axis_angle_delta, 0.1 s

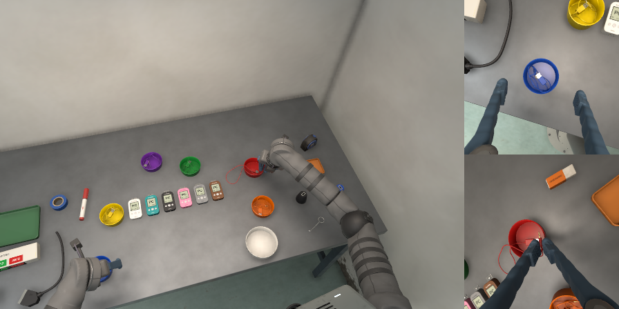R 725 -92 63, 34 8 -94, -33 -92 -20, 4. L 351 527 97, 30 17 -94, 30 -95 -7, 124. Camera 19 162 1227, 56 -9 -83, -10 -99 4

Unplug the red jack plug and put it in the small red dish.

right position: 1.8 1.3 -0.5; rotation: -0.34 -0.17 0.93 25.4; gripper: 0.0
left position: 0.0 0.0 0.0
